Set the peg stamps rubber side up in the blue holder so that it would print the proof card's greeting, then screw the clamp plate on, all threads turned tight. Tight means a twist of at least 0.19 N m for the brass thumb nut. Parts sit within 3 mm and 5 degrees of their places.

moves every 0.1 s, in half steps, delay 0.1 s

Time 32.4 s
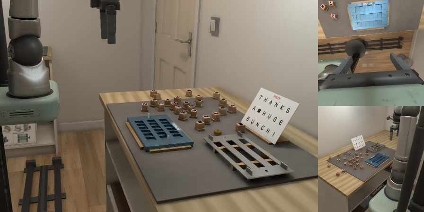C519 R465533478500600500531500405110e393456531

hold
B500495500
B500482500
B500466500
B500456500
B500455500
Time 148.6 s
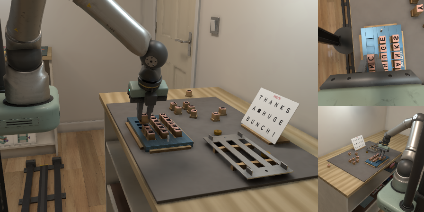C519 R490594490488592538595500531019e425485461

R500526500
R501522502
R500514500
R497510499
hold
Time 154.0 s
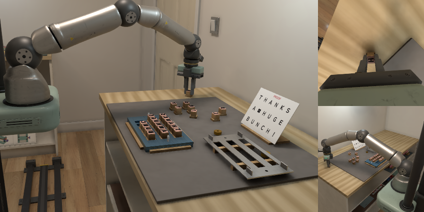C519 R537605606500600500587500451019e469516555

R500498500
R500488500
R499474496500502500500
R490450478499512498500e489454474
R481432456500526500500e480426458
R466430425502544499500
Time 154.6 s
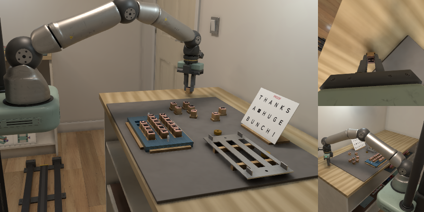C519 R536601606500600500586500449019e468511553

R456444401500560500500
R449466384501570502500
R447486379501572502500
R447496374499574503500
R446498377499574503500
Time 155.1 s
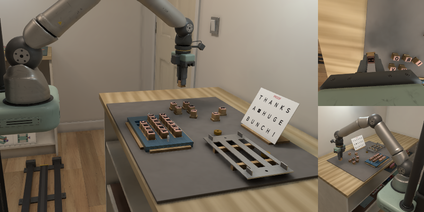C519 R524587578501600501544500410019e455485537

R447500379500574500500
R447500379500574500500
R447500379501572502500
R447500379499572503500
R446500377498574501500
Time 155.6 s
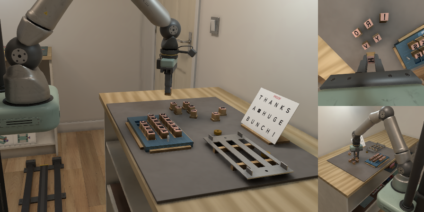C519 R510587547501600501482501402019e441471527

R449500378500574500500
R449500378500572500500
R447500381499570503500
R451500392499564503500
R461502410500554500500
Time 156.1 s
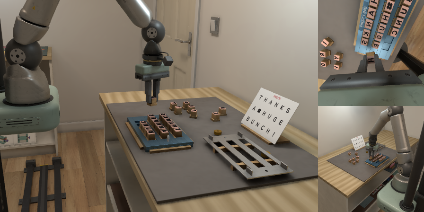C519 R496587514501600500422501437019e430465519

R474510441500536500500
R487518468498520501500
R496524487
R499522496
R500514500
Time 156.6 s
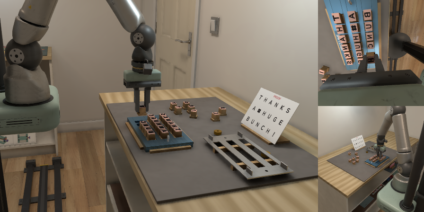C519 R488590496500600500405500469019e430465515

hold
hold
hold
R501508502
R501518502501500497500
R500524500
